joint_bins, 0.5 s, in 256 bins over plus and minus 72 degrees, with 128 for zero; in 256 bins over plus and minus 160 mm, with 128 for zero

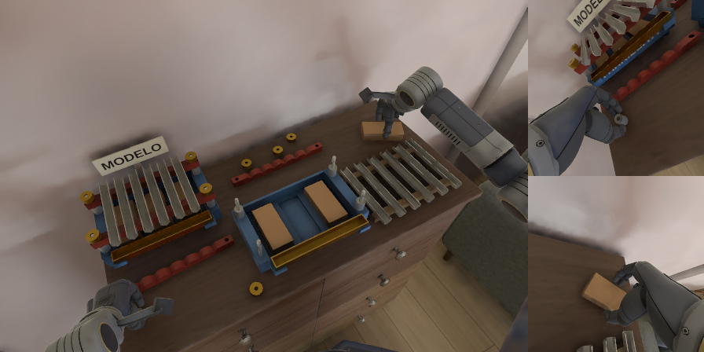R joints 57 39 -59 87 10 -79 41, 544 -388 940, -1 0 -100, 80 -60 0, 58, tips 15 10 124, 24 83 125, 7 83 125, -10 40 66, -22 39 59. L joints 99 46 -90 103 51 -62 -6, 435 377 931, 0 0 -100, -99 10 0, 24, tips 15 -27 125, 23 -66 126, 6 -66 126, -10 -40 67, -21 -39 60. Torso joints 666. Base. Camera 115 224 1588, 56 -28 -78, -53 -85 -7

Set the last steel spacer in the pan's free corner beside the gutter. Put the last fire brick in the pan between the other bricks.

128 127 128 127 127 130 128 156 128 128 128 128 128 128 128 128 128 128 128 128 128 128 128 129 127 127 127 127 129 128 61 128 128 128 128 128 128 128 128 128 128 128 128 128 128 128 128 128 128 128
